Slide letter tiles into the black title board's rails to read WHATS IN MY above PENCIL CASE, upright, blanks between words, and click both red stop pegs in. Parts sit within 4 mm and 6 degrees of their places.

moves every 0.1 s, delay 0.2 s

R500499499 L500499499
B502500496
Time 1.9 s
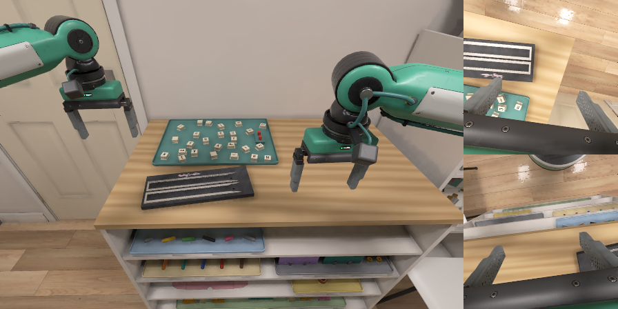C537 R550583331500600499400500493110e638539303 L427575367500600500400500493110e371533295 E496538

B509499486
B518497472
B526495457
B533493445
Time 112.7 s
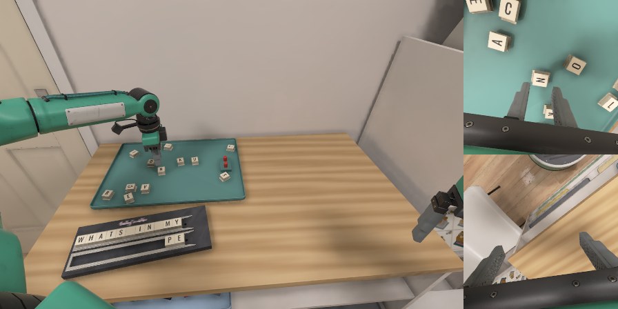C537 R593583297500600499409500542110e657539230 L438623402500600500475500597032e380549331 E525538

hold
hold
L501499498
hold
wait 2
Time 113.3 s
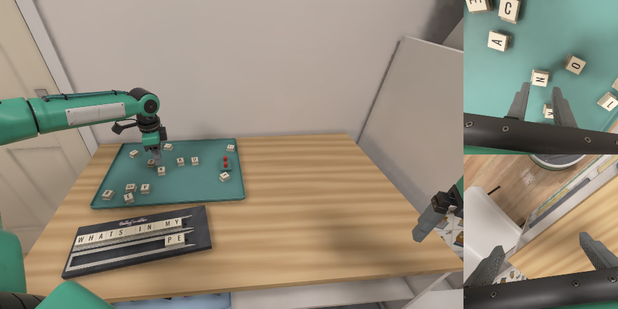C537 R593583297500600499409500542110e657539230 L439623402500600500475500597032e380549331 E525538

L500505499
L500513498
L500519498
L500521499
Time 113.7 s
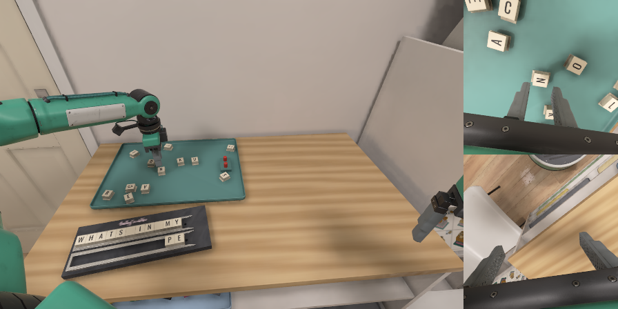C537 R593583297500600499409500542110e657539230 L438625402500600500475500597032e381550331 E525538

L500518499
L500513499
hold
hold
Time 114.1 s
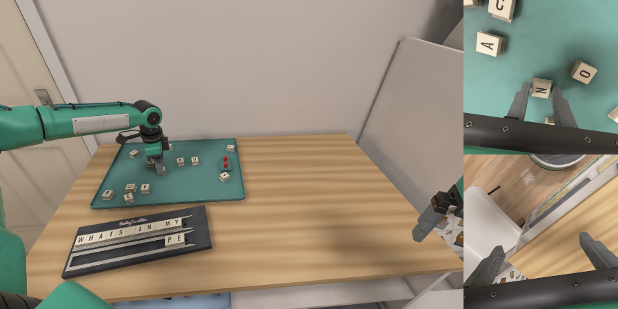C537 R593583297500600499409500542110e657539230 L438634401500600500475500597032e381552332 E525538

hold
hold
L501499499500500500468
hold
hold
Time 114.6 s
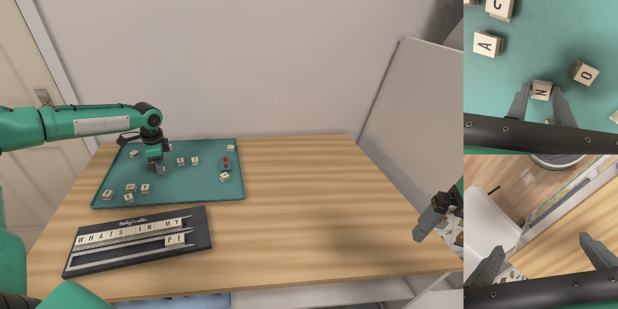C537 R593583297500600499409500542110e657539230 L439634401500600500475500597028e382552332 E525538

hold
L500497498
L500487498
L501476497
L506471490e498490497
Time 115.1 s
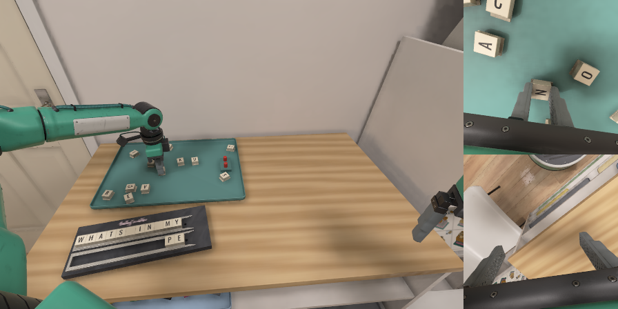C537 R593583297500600499409500542110e657539230 L439632401500600500475500597025e381552332 E525538

L512473480
L523481464500501501500
L531491450
L535497444
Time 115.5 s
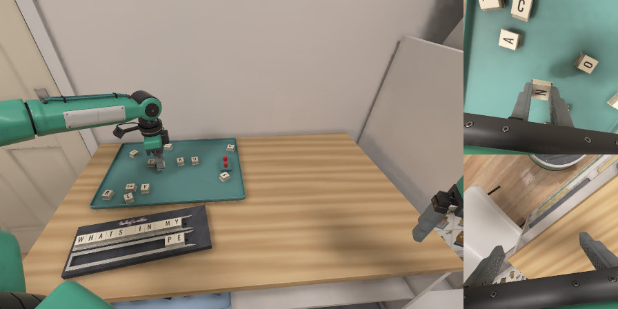C537 R593583297500600499409500542110e657539230 L446621391499600501476499597025e379549329 E525538

L536499443
L536499443e506496505
L536500443499501499500e510492508
L537500443e512493511
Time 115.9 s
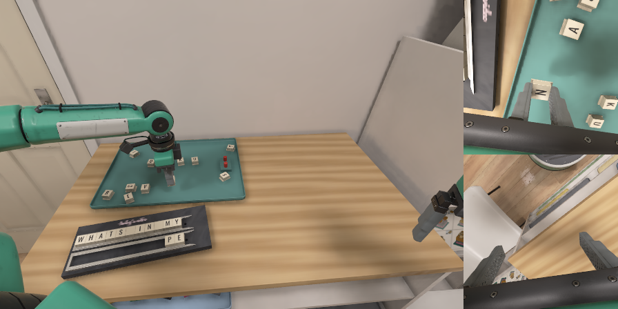C537 R593583297500600499409500542110e657539231 L458621371499600501476499597025e378549329 E525538

L536501443e517495515
L536502442499501500500e524494520
L535504444e529492523
L528504456
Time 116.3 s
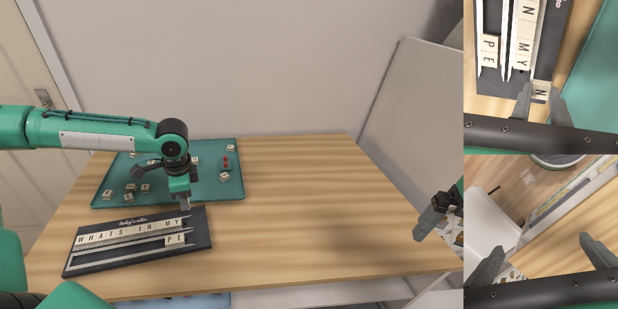C537 R593583297500600499409500542110e657539231 L473622348500600501477499597025e384546334 E525538

L519503470
L509502485
L503501494
hold
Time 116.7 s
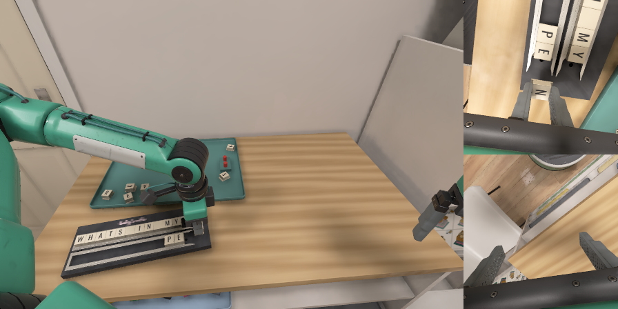C537 R593582297500600499409500542110e657539231 L482623335499600500477499597025e393544340 E525538

L500499499
L500500500
L500507500
L499514499
L497516498
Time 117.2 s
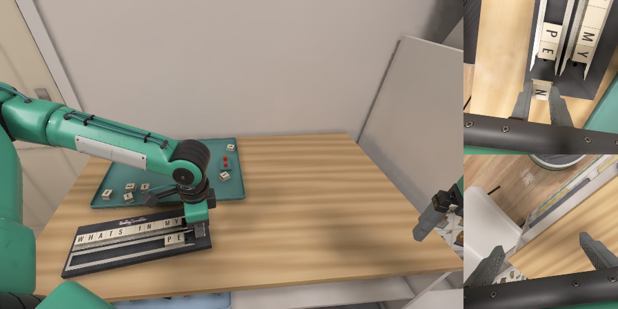C537 R593582297500600499409500542110e657539231 L482623335500600500477500597025e393545341 E525538

L495512498
L491508497
L487504496
L481502495
